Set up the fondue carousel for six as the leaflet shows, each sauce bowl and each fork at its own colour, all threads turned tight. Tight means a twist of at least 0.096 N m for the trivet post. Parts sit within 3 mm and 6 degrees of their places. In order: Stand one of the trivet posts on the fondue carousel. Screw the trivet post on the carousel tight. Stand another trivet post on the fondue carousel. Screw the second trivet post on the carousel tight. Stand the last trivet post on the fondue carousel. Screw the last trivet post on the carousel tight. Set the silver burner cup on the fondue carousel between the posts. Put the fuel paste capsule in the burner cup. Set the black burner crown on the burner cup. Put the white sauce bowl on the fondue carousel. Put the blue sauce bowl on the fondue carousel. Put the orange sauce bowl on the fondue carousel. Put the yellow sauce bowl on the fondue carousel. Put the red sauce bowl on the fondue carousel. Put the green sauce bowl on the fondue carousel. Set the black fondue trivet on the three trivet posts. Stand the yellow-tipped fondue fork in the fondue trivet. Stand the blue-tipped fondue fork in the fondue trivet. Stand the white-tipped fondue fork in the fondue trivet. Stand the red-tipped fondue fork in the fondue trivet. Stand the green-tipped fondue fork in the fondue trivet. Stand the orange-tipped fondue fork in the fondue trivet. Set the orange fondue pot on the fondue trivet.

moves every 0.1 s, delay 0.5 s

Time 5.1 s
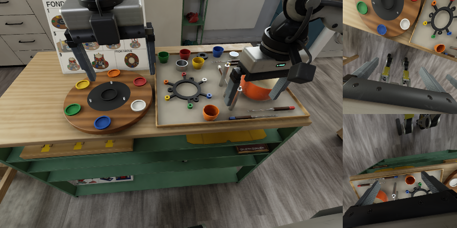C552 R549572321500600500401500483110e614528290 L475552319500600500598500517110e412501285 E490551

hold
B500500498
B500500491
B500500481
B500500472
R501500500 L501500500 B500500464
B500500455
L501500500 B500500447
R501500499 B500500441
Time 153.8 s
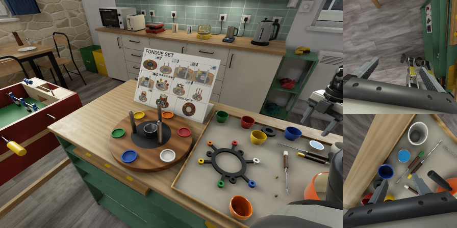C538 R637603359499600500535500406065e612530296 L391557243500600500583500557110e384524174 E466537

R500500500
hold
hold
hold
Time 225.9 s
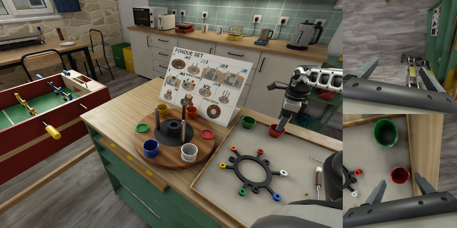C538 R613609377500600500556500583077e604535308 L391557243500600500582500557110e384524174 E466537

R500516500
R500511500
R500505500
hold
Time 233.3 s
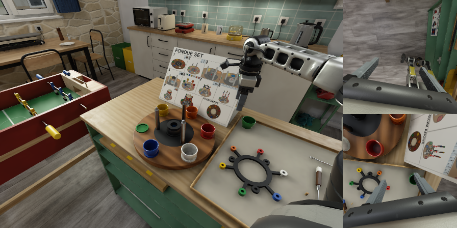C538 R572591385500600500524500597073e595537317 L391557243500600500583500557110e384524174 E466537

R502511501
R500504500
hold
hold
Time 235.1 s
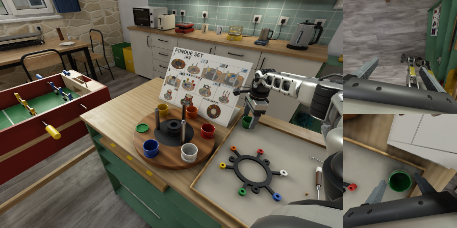C538 R588619391500600499507501600076e588546322 L391557243500600500583500557110e384524174 E466537

R500500500500500500460
R500500501500500500490
R500500501500500500490
R500500500500500500490
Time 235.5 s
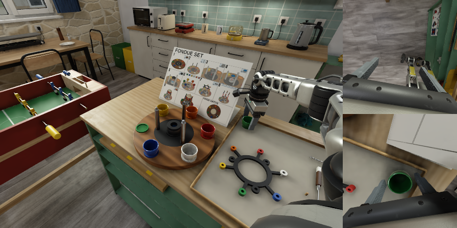C538 R588620391500600500507500600062e588546322 L391557243500600500582500557110e384524174 E466537

hold
hold
hold
hold
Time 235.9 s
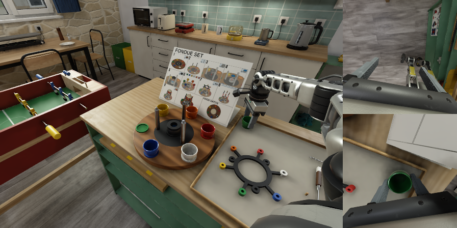C538 R588620391500600500507500600057e588546322 L391557243500600500582500557110e384524174 E466537

R500490500
R500477500
R500461500
R499450500
R492444499
R481446498
R462460497
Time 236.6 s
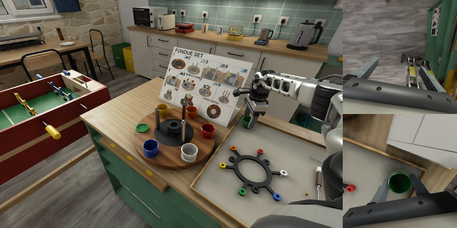C538 R588617391500600500506500600057e590544321 L391557243500600500582500557110e384524174 E466537

R447476496499501500500e492494507
R439486496
R437489495500501500500
R437491495500502500500
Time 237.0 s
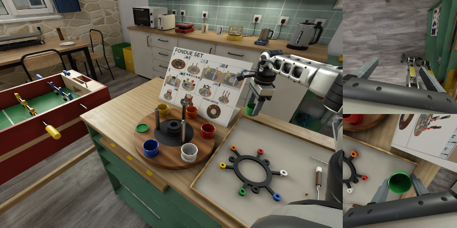C538 R586595391500600500507500600057e593538319 L391557243500600500582500557110e384524174 E466537

R437490495
R437490495500501501500
R437490495
R437490495
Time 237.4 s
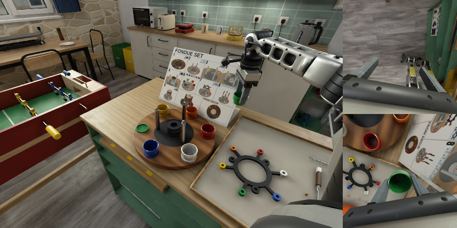C538 R563585389500600500508500600057e588537323 L391558243500600500582500557110e384524174 E466537

R437489496500501500500
R438490495
R438490495500501501500
R438490495
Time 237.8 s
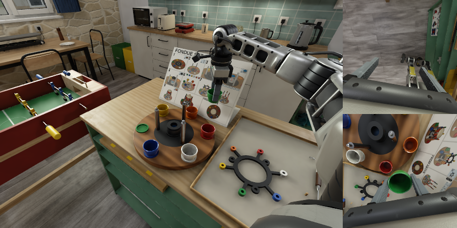C538 R536581387500600500510500600057e576537330 L391558243500600500582500557110e384524174 E466537

R437489495501501500500
R437490495501501500500
R440495496
R450513496500501500500
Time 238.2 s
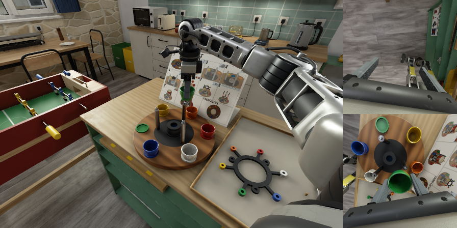C538 R509577385500600500511500599057e556536336 L391558243500600500582500557110e384524174 E466537

R462534497
R480552499
R494560501501500501500
R501560501
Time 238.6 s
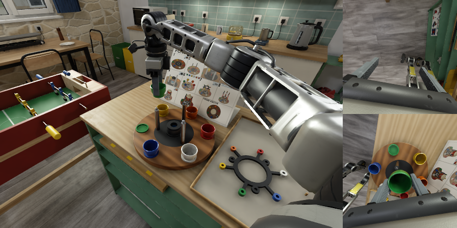C538 R478572383500600500513500599057e531532336 L391558243500600500582500557110e384524174 E466537

R501553500
R500540500
R500526500
R500512500
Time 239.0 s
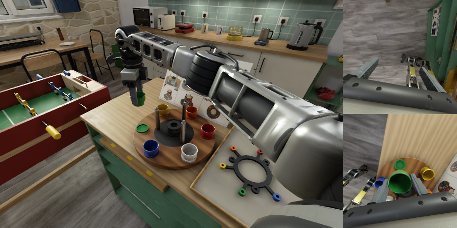C538 R468592382500600500513500599057e521540333 L391558243500600500583500556110e384524174 E466537

hold
hold
hold
hold
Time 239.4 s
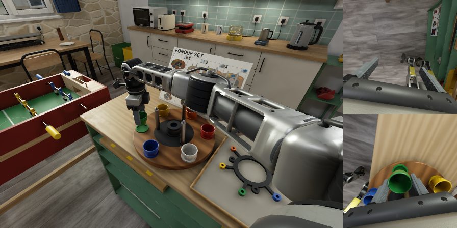C538 R468609382500600500513500599057e519548331 L391558243500600500583500557110e384524174 E466537

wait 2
R500501500
R500502500
R500504500
R500505500
R500506500
R500506500
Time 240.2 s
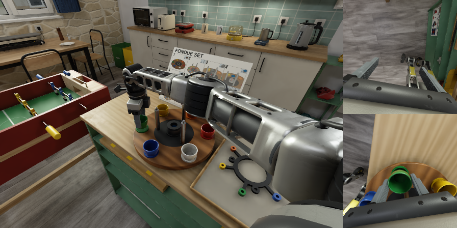C538 R468611382499600501513499599057e519548331 L391558243500600500582500557110e384524174 E466537

R500506500
R500506500
R500505500
R500503500
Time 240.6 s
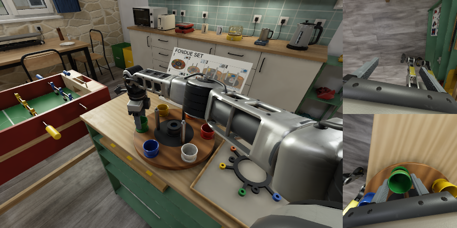C538 R468613382499600500513500599057e518549330 L391558243500600500582500557110e384524174 E466537

hold
hold
hold
hold
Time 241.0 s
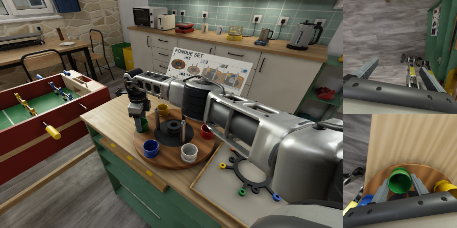C538 R468615382499600501513500599057e517550330 L391558243500600500582500557110e384524174 E466537

R500501500500500500514
hold
hold
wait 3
R500490500
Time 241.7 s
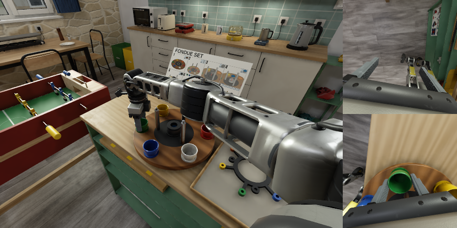C538 R468615382500600501513500599070e517550330 L391558243500600500583500557110e384524174 E466537

R501477500500500500497
R505462499
R511452497499500500497
R520447497
R530449497500500500496
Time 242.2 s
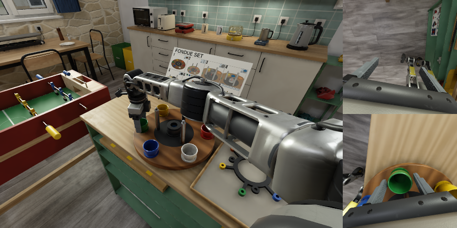C538 R468614382500600500513500599071e518550330 L391558243500600500582500557110e384524174 E466537

R545466498
R556486499499501499496
R562501497
R563507493499500500497
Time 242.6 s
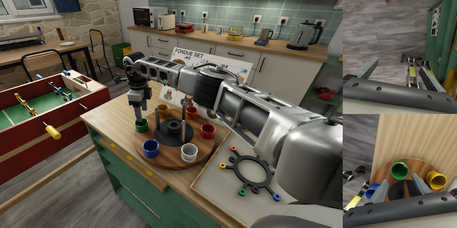C538 R474592381499600501513500599061e528542335 L391558243500600500583500557110e384524174 E466537

R562509487
R561509483499500500496
R560509479
R558509475500501500497
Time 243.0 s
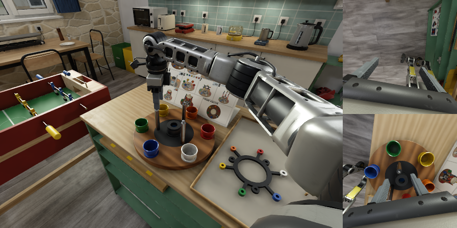C538 R495586380500600501514499599057e552540336 L391558243500600500582500557110e384524174 E466537

R557508472
R555507470499500500496
R554508468
R553511467499500500496
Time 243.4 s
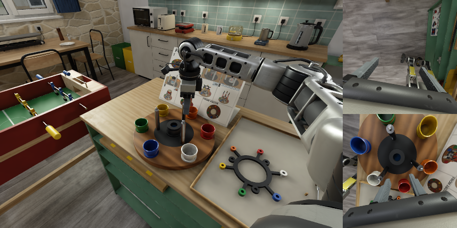C538 R521590373500600500514500599050e578541329 L391558243500600500582500557110e384524174 E466537

R552518469
R549526473e524482462
R543532479
R536533485
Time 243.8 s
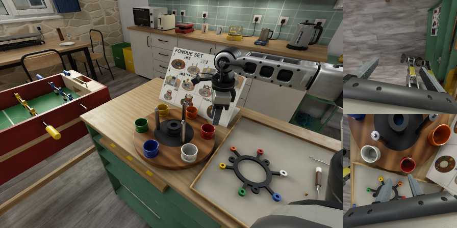C538 R549594359500600500514500599039e600535313 L391558243500600500582500557110e384524174 E466537

R523529491
R510522496500501499497
R503512499
R501504500500500500500
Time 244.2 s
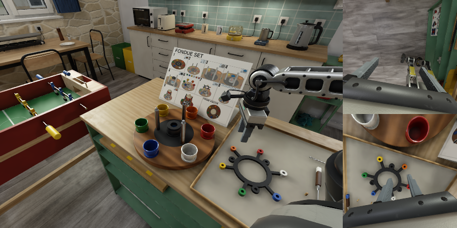C538 R568605348499600500514500599039e611527296 L391558243500600500583500557110e384524174 E466537

hold
hold
hold
hold
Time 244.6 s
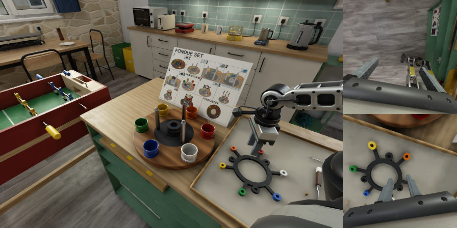C538 R573613346500600500515500599036e612526295 L391558243500600500583500557110e384524174 E466537

hold
R499508500
R499516499
R500520499
R500520500
R500517500
R500512500
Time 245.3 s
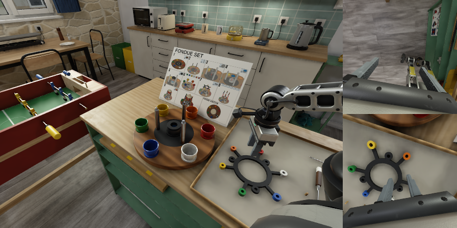C538 R573614346500600500515500599036e612526295 L391558243500600500583500557110e384524174 E466537

R500506500
hold
hold
R500500500500500500464
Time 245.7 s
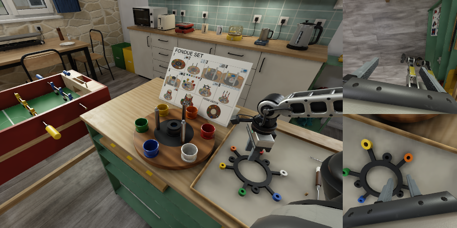C538 R573623346500600500515500599036e610528298 L391558243500600500583500557110e384524174 E466537

hold
hold
R500500500
hold
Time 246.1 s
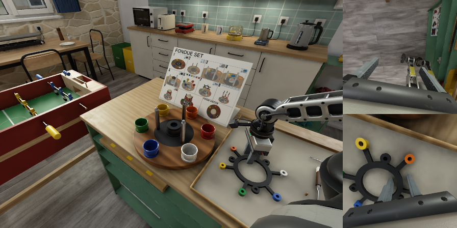C538 R573624346500600500515500599036e610529299 L391558243500600500582500557110e384524174 E466537

hold
R500489500
R499478501500501500500
R495468503500507500500
R489462505499514500500
R481458510499517500500
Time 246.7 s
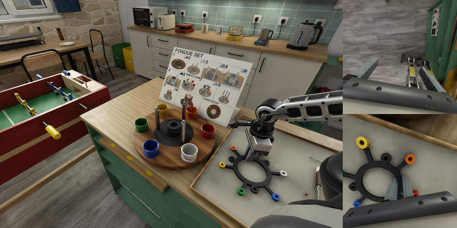C538 R573624346500600500515500599015e610529299 L391558243500600500582500557110e384524174 E466537

R475458513499517500500
R475466512500517500500
R480475510500518500500
R482480509499519501500
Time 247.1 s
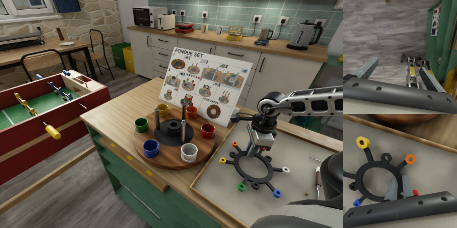C538 R571615347500600501522499598015e611526296 L391557243500600500582500557110e384524174 E466537

R481480510499519501500
R479479511500519500500
R477478512500519500500
R474477513500519501500
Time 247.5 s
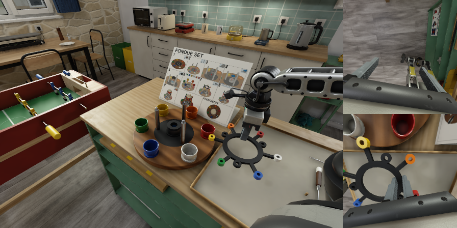C538 R562599352500600501547499588015e609529300 L391558243500600500582500557110e384524174 E466537

R473477513500519501500
R474480513500519501500
R476483513499519501500e480505521
R478486511499519501500e481502518
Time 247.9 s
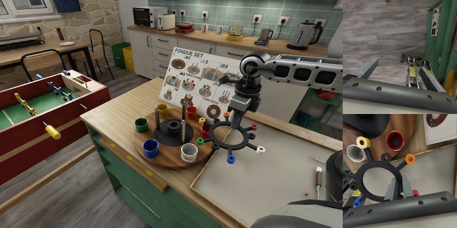C538 R553590356501600500570499571015e604532307 L391558243500600500583500557110e384524174 E466537

R479488511500519501500e482500516
R477491512500519500500e478503517
R473494514500518501500
R468501515500518501500
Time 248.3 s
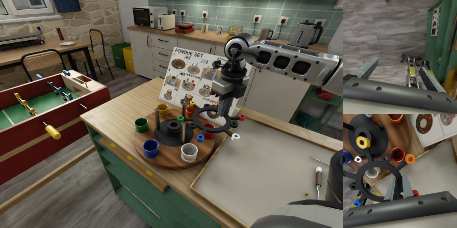C538 R542582362500600500588500548015e596536317 L391558243500600500583500557110e384524174 E466537

R467506517500519501500
R471513515500518501500
R477518512500516501500
R486520507501510501500
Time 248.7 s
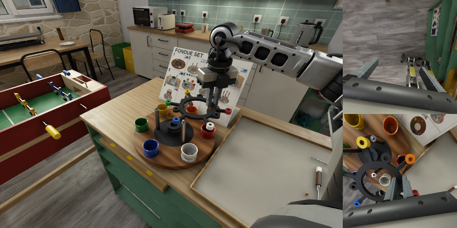C538 R531577368500600500599500517015e586537324 L391557243500600500582500557110e384524174 E466537

R493517503
R498509500
R500502499500500501500
hold
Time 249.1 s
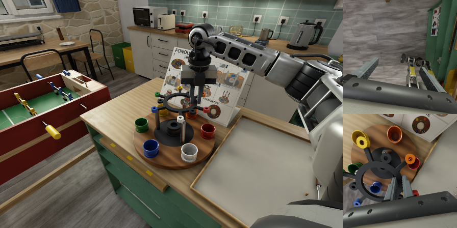C538 R520582374500600500600500493015e574540331 L391558243500600500583500557110e384524174 E466537

R500498500
hold
hold
hold
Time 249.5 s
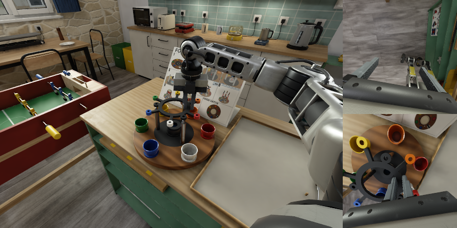C538 R517588375500600500599500487015e573542331 L391557243500600500583500557110e384524174 E466537

R499499500500499502500
R500501500500498503500
R501503500500498502500
R500504500
R500504500
R500504500
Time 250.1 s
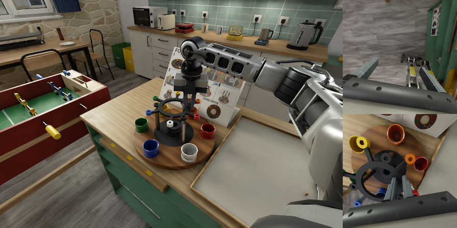C538 R517588375500600500599500487015e573542331 L391557243500600500582500557110e384524174 E466537

R500504500
R500504500
R500504500
R500503500
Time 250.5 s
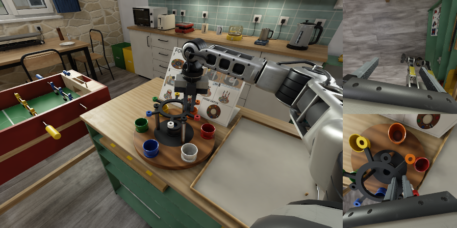C538 R517590376498600500599501489015e574543331 L391557243500600500582500557110e384524174 E466537

hold
hold
hold
hold
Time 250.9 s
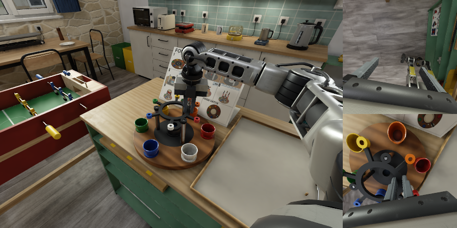C538 R517593376498600500599501489015e574544330 L391557243500600500582500557110e384524174 E466537

hold
R500501500500500500513
hold
hold
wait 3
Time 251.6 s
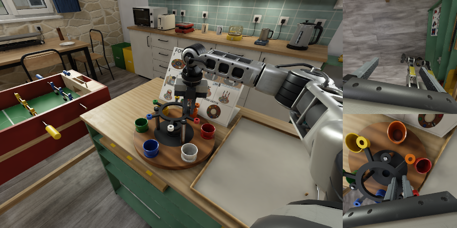C538 R517593376498600500599502489015e574544330 L391558243500600500583500557110e384524174 E466537

R500491499
R504482498499499500500
R519479493498497499500
R536484486496494498500
R549492481492491497500
R554499478489487495497
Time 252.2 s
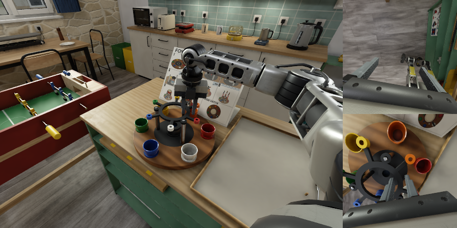C538 R517593376498600500599502489028e574543330 L391558243500600500582500557110e384524174 E466537

R556504478488484494500
R557507477487483494500
R558509477488485495500
R557509478489487495500
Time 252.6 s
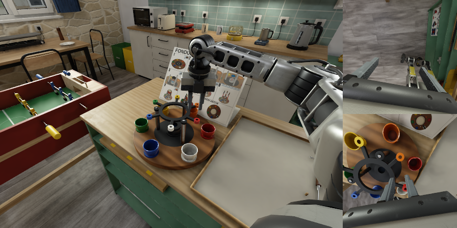C538 R528586371500600496600499495028e583540326 L391558243500600500583500557110e384524174 E466537

R557509478490487495500
R557509478490487495500
R558509478490487495500
R557508479490487495500
